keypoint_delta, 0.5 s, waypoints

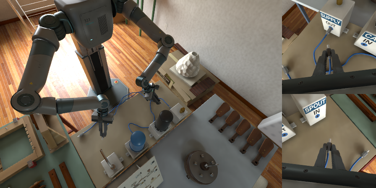R -197 936 241, -6 86 -50, -99 -1 10, 16. L 194 935 499, 55 83 -12, -22 0 -98, 16. Base. Camera 1017, 5 85 52, 100 -6 0

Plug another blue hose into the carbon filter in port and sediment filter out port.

R539504506535500516569500496 L481503480475500472483500435 B500500500
